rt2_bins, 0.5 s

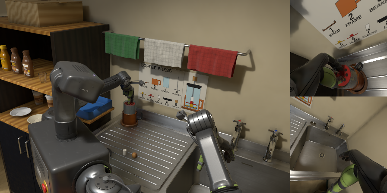R 438 -242 288, 0 0 -100, 100 0 0, 96, tips 15 -12 123, 21 106 124, 4 106 125, -13 107 122, -28 104 102. L 606 559 161, 0 0 -100, -72 -70 -1, 12, tips 15 -32 124, 24 -58 126, 6 -60 125, -10 -43 56, -22 -42 51. Base. Camera -174 -671 832, 54 74 -40, 82 -57 4

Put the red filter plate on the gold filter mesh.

0 128 128 128 128 128 128 0 128 128 128 128 128 128 128 128 128 128 128 128 128 128 128 128 128 128 128 128 128 203 126 142 131 129 118 130 127 121 129 128 128 128 128 128 128 128 128 128
